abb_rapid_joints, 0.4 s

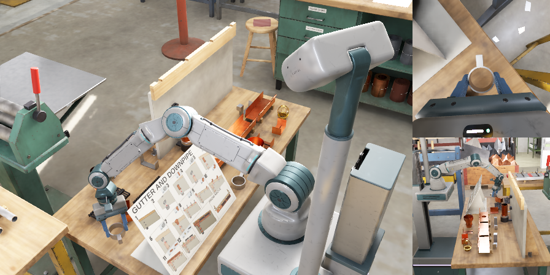R joints 1 71 36 72 -25 56 -116, 595 234 45, -26 17 -95, 53 85 0, 57. Torso joints 518. Base. Camera -221 768 1211, 46 -62 -64, -82 -57 -4
MoveAbsJ [1.3,71.4,35.7,72.3,-24.8,56.3,-115.9], vmax, fine, tool0;
g_MoveTo 56.6;
Set_torso [517.6];
Set_base [0.0,0.0,0.0];

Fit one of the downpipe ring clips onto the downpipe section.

MoveAbsJ [1.5,70.3,36.1,72.7,-24.4,57.1,-115.7], vmax, fine, tool0;
g_MoveTo 46.1;
